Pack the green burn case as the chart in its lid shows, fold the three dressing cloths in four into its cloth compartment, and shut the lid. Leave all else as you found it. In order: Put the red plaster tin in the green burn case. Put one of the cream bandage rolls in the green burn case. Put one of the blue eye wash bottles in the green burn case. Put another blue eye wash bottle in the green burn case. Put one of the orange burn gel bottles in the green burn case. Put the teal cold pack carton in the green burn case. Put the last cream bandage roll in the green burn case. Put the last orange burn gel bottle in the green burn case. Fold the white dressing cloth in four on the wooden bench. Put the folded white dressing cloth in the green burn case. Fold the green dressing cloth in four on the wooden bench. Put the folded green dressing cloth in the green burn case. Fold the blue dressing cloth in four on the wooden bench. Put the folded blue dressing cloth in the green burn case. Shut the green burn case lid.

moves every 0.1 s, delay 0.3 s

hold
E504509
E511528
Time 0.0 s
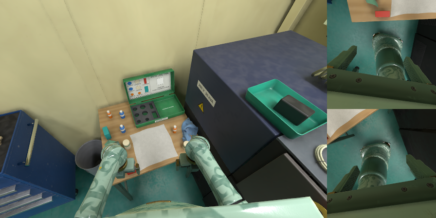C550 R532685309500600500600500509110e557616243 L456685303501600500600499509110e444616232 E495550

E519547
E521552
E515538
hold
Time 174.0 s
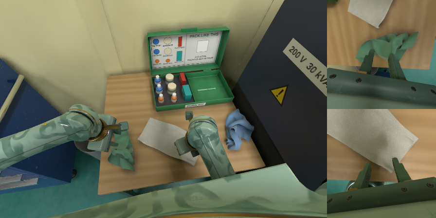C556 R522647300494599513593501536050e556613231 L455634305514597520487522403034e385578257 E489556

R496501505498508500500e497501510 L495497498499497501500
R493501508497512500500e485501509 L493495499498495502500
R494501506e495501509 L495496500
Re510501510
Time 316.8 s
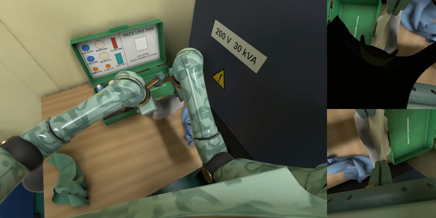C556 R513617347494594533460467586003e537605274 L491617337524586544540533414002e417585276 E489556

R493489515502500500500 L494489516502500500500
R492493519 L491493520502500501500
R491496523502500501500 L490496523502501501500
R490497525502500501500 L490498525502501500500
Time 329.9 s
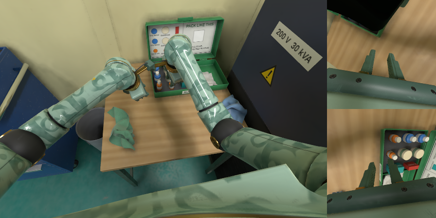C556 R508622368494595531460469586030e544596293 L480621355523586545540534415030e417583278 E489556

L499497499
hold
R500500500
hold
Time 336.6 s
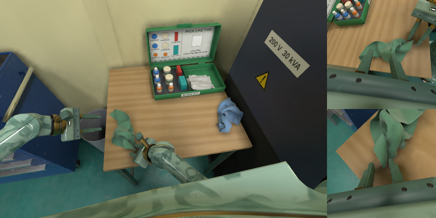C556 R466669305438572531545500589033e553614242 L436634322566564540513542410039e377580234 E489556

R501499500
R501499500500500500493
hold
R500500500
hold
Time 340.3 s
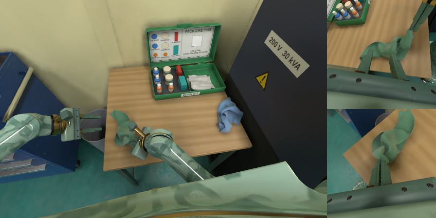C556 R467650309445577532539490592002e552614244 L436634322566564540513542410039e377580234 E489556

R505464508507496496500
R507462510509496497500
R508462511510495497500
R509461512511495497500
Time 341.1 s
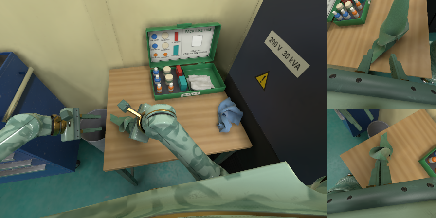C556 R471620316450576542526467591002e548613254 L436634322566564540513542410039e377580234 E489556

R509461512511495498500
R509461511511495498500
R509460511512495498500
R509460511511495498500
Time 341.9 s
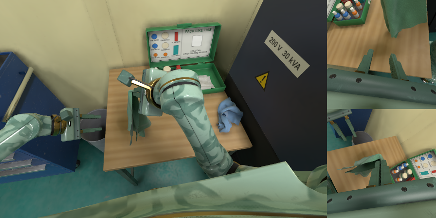C556 R479587325447563556511439578002e543609268 L436634322566564540513542410039e377580234 E489556

R505478506506497499500
R503485504504499500500
R502492502
R501497500501500500500
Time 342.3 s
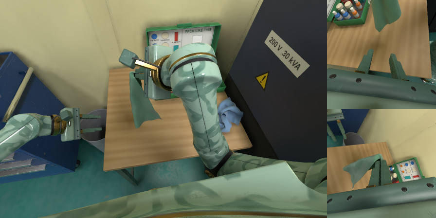C556 R482573330445557561504428569002e539605276 L436634322566564540513542410039e377580234 E489556

hold
hold
hold
hold
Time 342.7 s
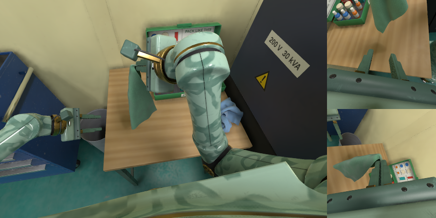C556 R483569331445555563503426567002e538604278 L436634322566564540513542410039e377580234 E489556

hold
hold
hold
hold
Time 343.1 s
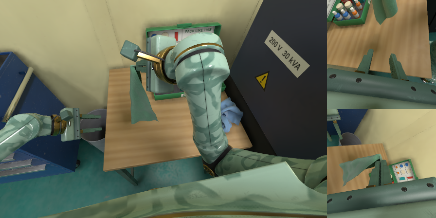C556 R483569331445555563503426567002e538604278 L436634322566564540513542410039e377580234 E489556

hold
hold
hold
hold
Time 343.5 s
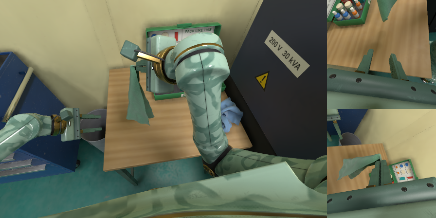C556 R483569331445555563503426567002e538604278 L436634322566564540513542410039e377580234 E489556

hold
hold
hold
hold
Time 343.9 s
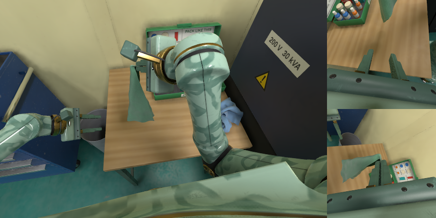C556 R483569331445555563503426567002e538604278 L436634322566564540513542410039e377580234 E489556

hold
hold
hold
hold
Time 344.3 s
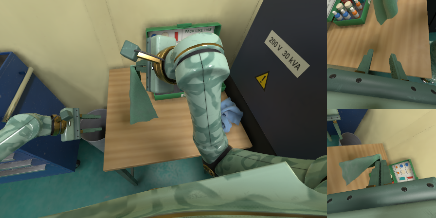C556 R483569331445555563503426567002e538604278 L436634322566564540513542410039e377580234 E489556

hold
hold
hold
hold
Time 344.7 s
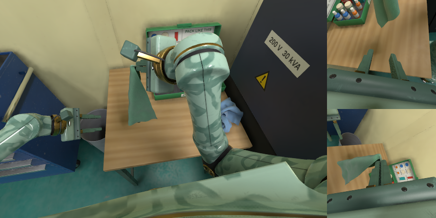C556 R483569331445555563503426567002e538604278 L436634322566564540513542410039e377580234 E489556

hold
hold
hold
hold
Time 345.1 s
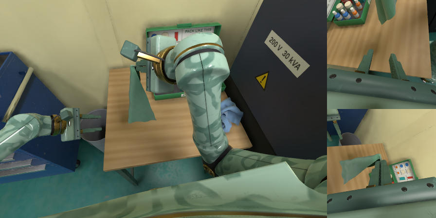C556 R483569331445555563503426567002e538604278 L436634322566564540513542410039e377580234 E489556

hold
hold
hold
hold
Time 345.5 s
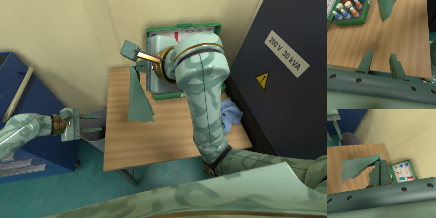C556 R483569331445555563503426567002e538604278 L436634322566564540513542410039e377580234 E489556

hold
hold
hold
hold
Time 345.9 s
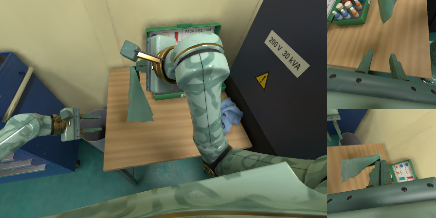C556 R483569331445555563503426567002e538604278 L436634322566564540513542410039e377580234 E489556

hold
hold
hold
hold
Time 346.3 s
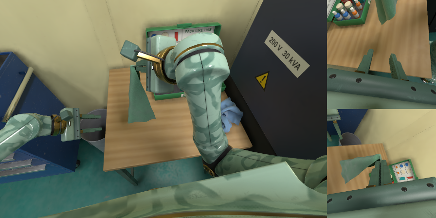C556 R483569331445555563503426567002e538604278 L436634322566564540513542410039e377580234 E489556

R500499501500501501500 L501499499500499499500
R499499502499502502500 L502499498499497498500
R498499505498504503500 L503499497498495496500
R498499507497507505500 L504499497498493495500
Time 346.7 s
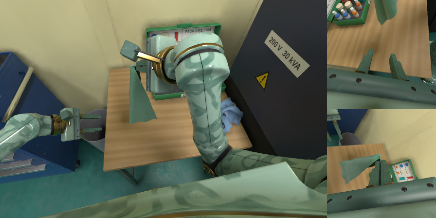C556 R483569331445554563503426567002e538604278 L436634322566564540514542410039e377580233 E489556

R498498509496509507500 L504498496497491494500
R497498509496509508500 L505498495497490493500
R497498510496510508500 L506497495497489492500
R497499511495510508500e498497504 L506498495496488492500
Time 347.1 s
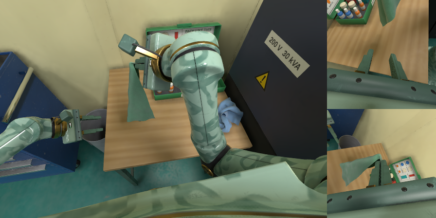C556 R482568333446554565512429569002e537603278 L437634321566561544523539411039e376580232 E489556

R497498511495510508500e502496509 L505498495496488492500
R497498511496510508500e501497507 L505498495497489492500
R497498510496510508500e495497502 L505498495497489492500
R497499510495510508500e492497500 L505498494497489492500
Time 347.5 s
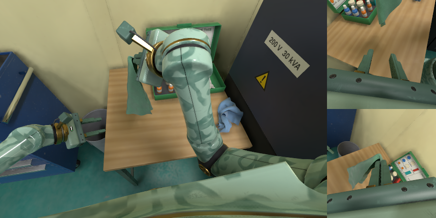C556 R480568339450552569532437571002e535602279 L439633319564556552544529415039e376580227 E489556

R497499510495510508500e496496504 L505499494496489492500
R497499510496510508500e500496508 L506498495496489492500
R497498510496510508500e497496506 L506498495497489492500
R498498510496510508500e493495502 L506499495497489492500
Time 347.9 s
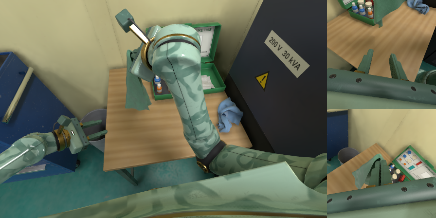C556 R479568343454552572547445569002e533601280 L441632317562552559558520421039e375580224 E489556

R497498510495510508500e495495504 L506499495497489493500
R497498510495510508500e498494508 L506499495497488493500
R498499510496510508500e497495507 L508499497498488493500
R498499510496510508500e497495507 L510499499500488494500
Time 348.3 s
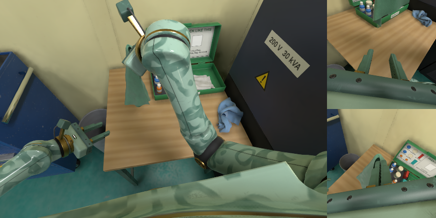C556 R478567347459551575562456564002e531599282 L443632315558549566571509431039e377582219 E489556

R497498510496510508500e498493509 L513500501503487496500
R497498510495510508500e500492511 L515500502504487497500
R497499510495510508500e500492510 L517500503505487498500
R497499510495510508500e496493507 L518500503505487498500
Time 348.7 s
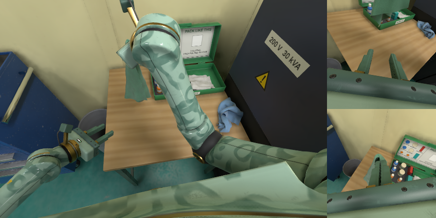C556 R476567351464552577576468557002e530597285 L447631314550545574583501444039e387592210 E489556

R497499510496510508500e496493506 L518500503505486498500
R497499509496510508500e497493508 L517500503506486498500
R497498509496510508500e499491510 L518500503506486498500
R498499510495509508500e498491510 L517500502505487498500
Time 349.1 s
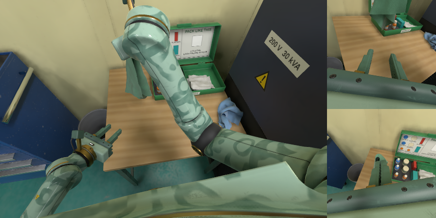C556 R475567356470554578586481547002e529594288 L453631315537538585592501460039e409605200 E489556

R498499509496508507500e497492507 L516500502504488498500
R498499507497507506500e498493506 L514500502504490499500
R498499505498506504500e500494506 L510499501503493499500
R499500503498504503500e501496506 L506499500502495499500
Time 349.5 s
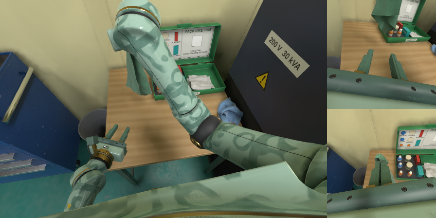C556 R474566360474556579594494535002e528590292 L460631316520530593598500478039e436609194 E489556

hold
R500499500 L501500500
hold
hold
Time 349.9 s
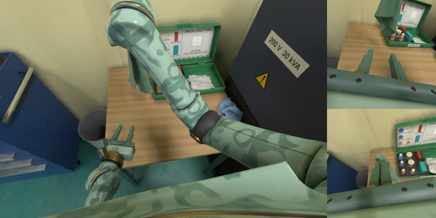C556 R473566362477557579596500528002e528588295 L464631317511526596599500488039e453608193 E489556

hold
hold
hold
hold
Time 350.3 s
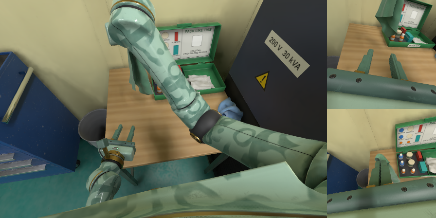C556 R473566362477557579596500528002e528588295 L464631317512526596599500488039e453608193 E489556

hold
hold
hold
hold
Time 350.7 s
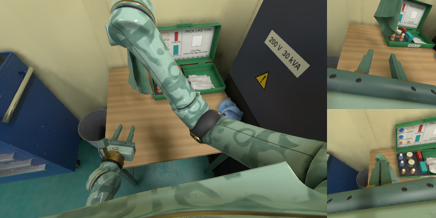C556 R473566362477557579596500528002e528588295 L464631317512526596599500488039e453608193 E489556

hold
hold
hold
hold
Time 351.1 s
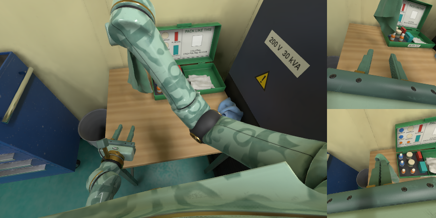C556 R473566362477557579596500528002e528588295 L464631317512526596599500488039e453608193 E489556

hold
hold
hold
hold
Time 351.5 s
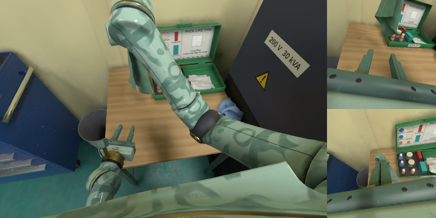C556 R473566362477557579596500528002e528588295 L464631317512526596599500488039e453608193 E489556

hold
L501500500
L504500502500501500500
L510499506498502499500e497503508
L517499510496503498500e495505514
L522499514494504498500e494507520
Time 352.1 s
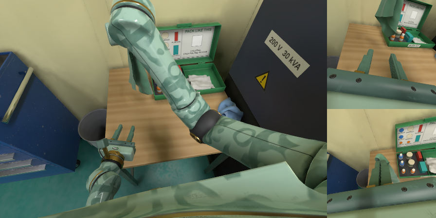C556 R473566362477557579596500528002e528588295 L464631317512526596599500488039e453608193 E489556

L524498517492503499500e493509525
L521496519492500500500e492509530
L515493520493496501500e491508532
L508488520495492502500e491507534
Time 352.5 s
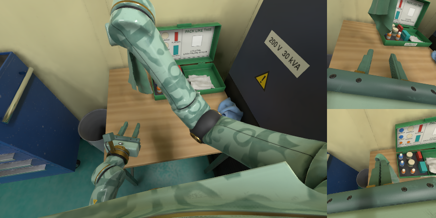C556 R473566362477557579596500528002e528588295 L471631321516531594599497484039e452610198 E489556

L501483520498488503500e491505534
L496477520502486503500e491503533
L492473517505485502500e492501530
L491472513507486501500e493501526
